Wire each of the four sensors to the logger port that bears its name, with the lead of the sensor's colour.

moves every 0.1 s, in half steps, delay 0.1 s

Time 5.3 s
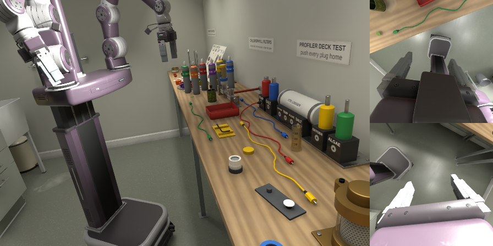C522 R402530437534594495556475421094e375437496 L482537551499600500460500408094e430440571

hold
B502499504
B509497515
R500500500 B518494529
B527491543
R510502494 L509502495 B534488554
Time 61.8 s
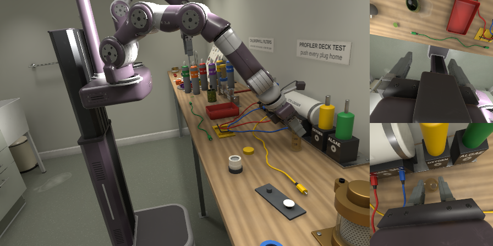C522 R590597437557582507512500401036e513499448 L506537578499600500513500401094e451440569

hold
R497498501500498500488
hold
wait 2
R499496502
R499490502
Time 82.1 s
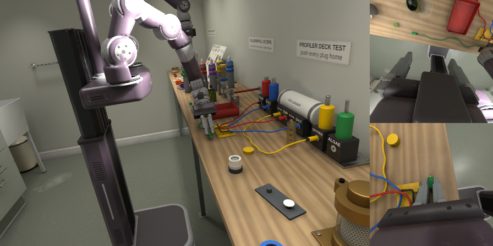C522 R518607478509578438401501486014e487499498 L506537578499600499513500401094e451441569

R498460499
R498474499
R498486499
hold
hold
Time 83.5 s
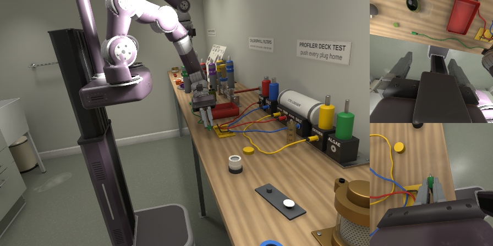C522 R519600475510578438401500484014e486494497 L506537578499600499513499401094e451441569

R531476442500480500500e507472463 Le500502500
R542466425500470500500
R551458418500466500500
R555454420498464499500e495460442 Le500502500
R555450425499464497500e492462443
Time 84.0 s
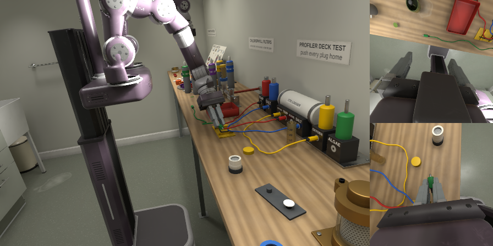C522 R532591455526578444410500457014e486485483 L506537578499600499513499401094e451441569

R558448428499464497500e487462445 Le502498501
R559444429498464499500
R560442432498464499500
R560440433498466499500
R561440434501464498500
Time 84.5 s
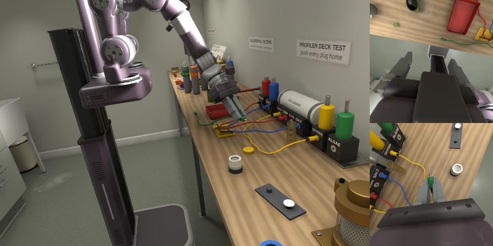C522 R549576436543578455428500431013e483476469 L506537578499600499513499401094e451441569

R561440434501464498500
R560440433499464497500
R559440435498466499500
R560440436500466500500
R563446435501464498500
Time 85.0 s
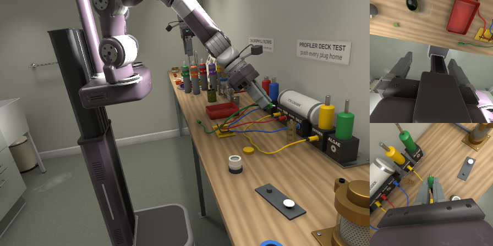C522 R565561419555578472455500411013e487467456 L506537578499600499513499401094e451441569

R568456435501464498500
R573482438499466497500
R575514448499466497500
R567548468499464497500
R554574489501464498500
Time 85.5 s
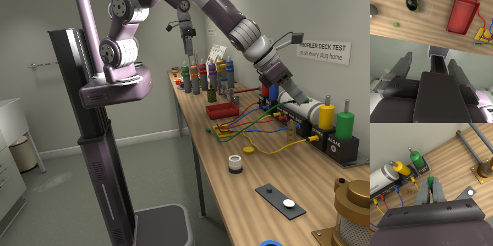C522 R582563406561578490483500401013e500474439 L506537577499600499513500401094e451441569

R541590507501466498500
R531596518499468497500
R525600521499472497500
R523598520501478498500
R522590520501488498500
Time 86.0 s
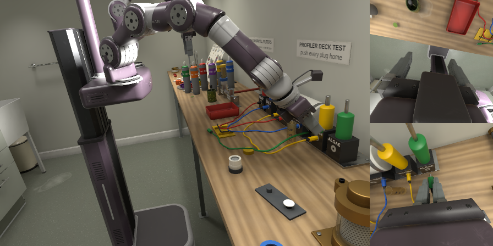C522 R592591409562578508512500401014e508501433 L506537577499600499513500401094e450441569

R519578516
R512556512
R506532510
R501512507
hold
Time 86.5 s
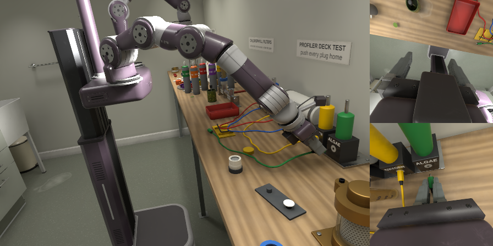C522 R595602411562578508513500401014e511514433 L506537577499600500513500401094e450441569

R498498504
hold
hold
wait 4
R498494504
hold
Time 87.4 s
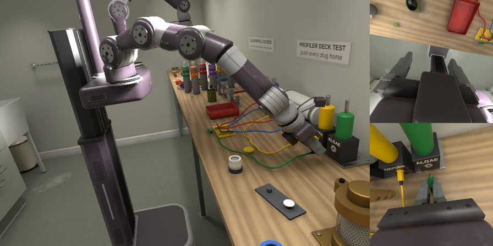C522 R595602411562578508513500401014e511514433 L506537577499600500513500401094e450441569

R496496503
hold
hold
hold
hold
hold
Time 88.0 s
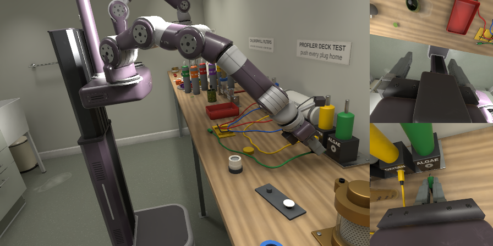C522 R595602411562578508513500401013e511514433 L506537577499600500513500401094e450441569

R505498503
R514498503
R519496503
R518496504
R515498505
R513498504
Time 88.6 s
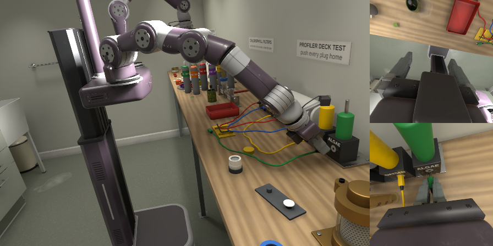C522 R599602411562578508513500401013e513518434 L506537577499600500513500401094e450441569

R512496504
R512496504
R516496503
R521496503
R525496503
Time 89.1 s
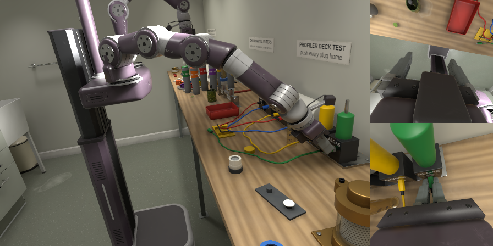C522 R602602412561578508513501401013e514522435 L505537577499600500513500401094e451441569

R527496504
hold
hold
R514496503
R506496501
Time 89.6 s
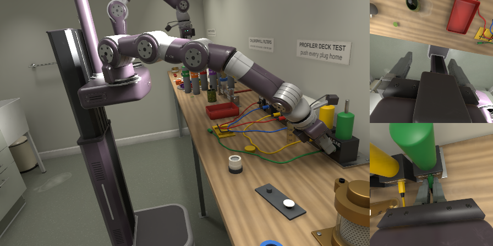C522 R603602412561579509513501401013e514524435 L505537577499600500513500401094e451441569

R500496500
R495496502
R495496502
R495496502
hold
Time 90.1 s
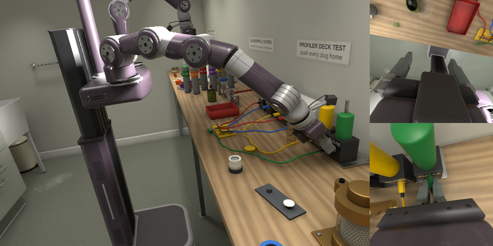C522 R603602412562578508513500401013e514521435 L506537577499600500513500401094e451441569

hold
hold
R495496502500500500510
R495496502500500500509
R497496501
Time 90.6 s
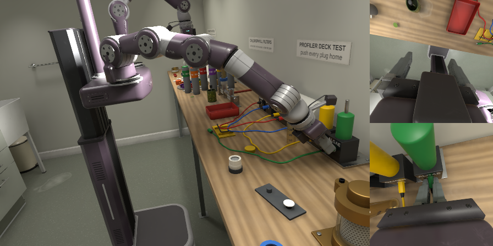C522 R602602412562578508513500401022e514521435 L506537577499600500513500401094e450441569

R499492502
R492480503
R482466505500498500500
R460450518498492499500
R438444534496486500500
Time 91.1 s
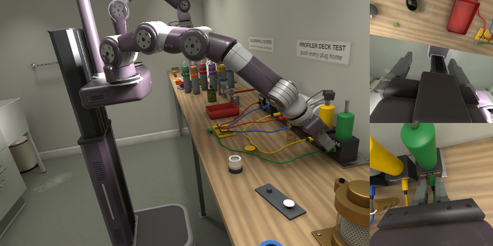C522 R599596413563577509515500401022e513511435 L506537577499600500513500401094e450441569

R432454547494476499500
R436474553491466500500
R442490554489462499500
R444496555492462498500
R444498555493462496500
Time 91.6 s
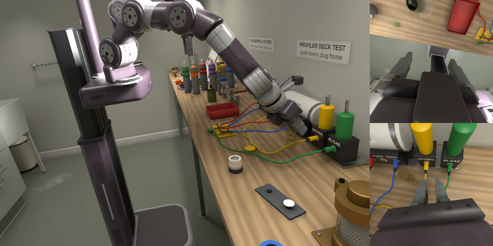C522 R583590426560578520542491409022e505495438 L506537578499600500513500401094e451441569

R443500557493462496500
R445502558491462496500
R445502558492462494500
R445502558494462495500
R443504557494462495500
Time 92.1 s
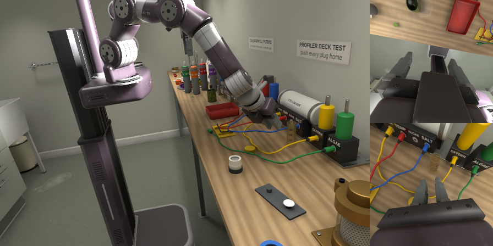C522 R568590440555577533568482429022e500491441 L506537578499600500513500401094e451441569

R443504557495460493500
R443502557495462493500
R443502557495462493500
R443502557495462491500
R444502555495462491500
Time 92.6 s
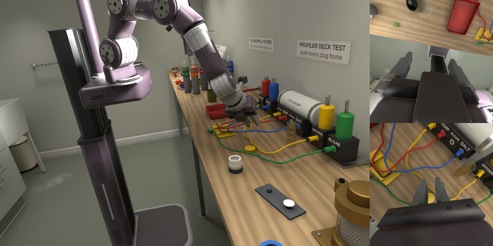C522 R554592455546576546586472458022e495489445 L506537578499600500513500401094e451441569

R444502555497462492500
R444502555497462492500
R444502555498462490500
R442504554498462490500
R442504554500462491500
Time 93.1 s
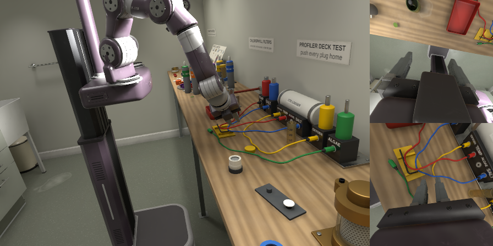C522 R539593469535574557593464491022e492488449 L506537578499600500513500401094e451441569

R443504552500464491500
R443506552501464489500
R443508552503464490500
R441512551502464492500
R441518551501470494500
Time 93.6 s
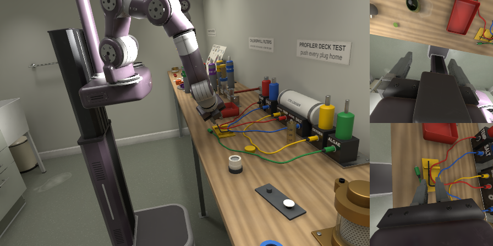C522 R523596485519571567586455524022e490489453 L506537578499600500513500401094e451441569

R445524549503480495500
R459526538502490496500
R476520522e508516506 Le500502500
R488510507e506506501
R496502500500500500504
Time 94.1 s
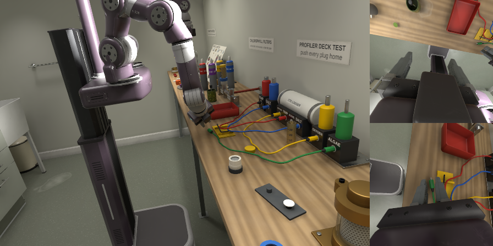C522 R515601492516571569583453529022e491493456 L506537578499600499513500401094e451441569

hold
hold
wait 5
R500500500
hold
hold
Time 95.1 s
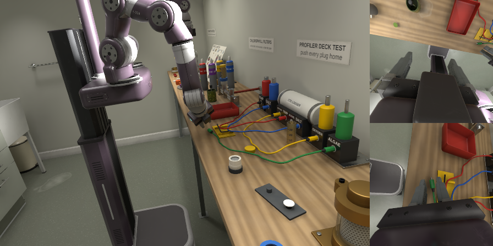C522 R515602492516571569583453529026e491494456 L506537578499600499513500401094e450441569

hold
R504510502
R509524504502498501500
R511532505
R513532506500498500500
R511526505
